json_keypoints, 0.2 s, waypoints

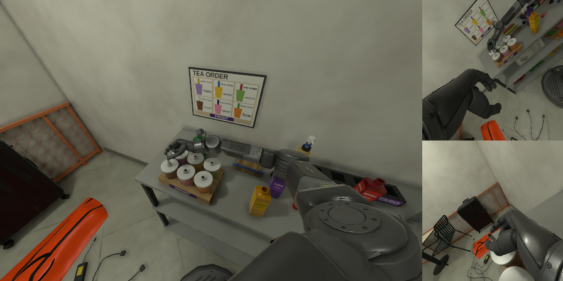R 560 -98 188, -4 93 -36, 100 5 2, 11, tips 16 29 125, 15 65 126, 7 44 68, -10 41 61, -21 39 55. L 350 314 379, 0 0 -100, -50 87 0, 37, tips 15 -20 124, 24 -73 125, 7 -73 125, -10 -40 66, -22 -39 60. Base. Head -30 40. Camera 68 -42 662, 66 -38 -65, -50 -87 0
{"right": {"points": [565.1, -210.0, 231.6, 545.2, -99.0, 187.8, 575.7, -97.4, 188.5], "thumb": [15.6, 28.8, 124.5], "index": [15.3, 65.0, 125.7], "middle": [6.6, 43.6, 67.6], "ring": [-10.0, 40.6, 61.3], "little": [-21.4, 39.0, 54.6]}, "left": {"points": [349.8, 314.1, 498.8, 335.9, 338.6, 378.6, 364.6, 288.9, 378.9], "thumb": [14.6, -20.3, 124.1], "index": [23.5, -72.7, 125.4], "middle": [6.7, -72.7, 125.3], "ring": [-9.7, -40.1, 65.9], "little": [-21.6, -38.6, 59.8]}, "base": [0.0, 0.0, 0.000], "head": [-0.524, 0.698]}

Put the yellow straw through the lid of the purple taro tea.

{"right": {"points": [562.7, -215.9, 263.1, 544.0, -105.8, 216.7, 574.6, -104.6, 217.2], "thumb": [15.8, 28.5, 124.5], "middle": [6.6, 42.0, 71.2], "ring": [-10.2, 40.1, 63.4], "little": [-21.0, 38.9, 57.8]}, "left": {"points": [349.8, 314.0, 498.8, 335.9, 338.3, 378.7, 364.6, 288.8, 379.0], "thumb": [14.5, -20.5, 124.0], "index": [23.5, -72.6, 125.4], "ring": [-9.8, -40.1, 65.5], "little": [-21.4, -38.6, 59.9]}}
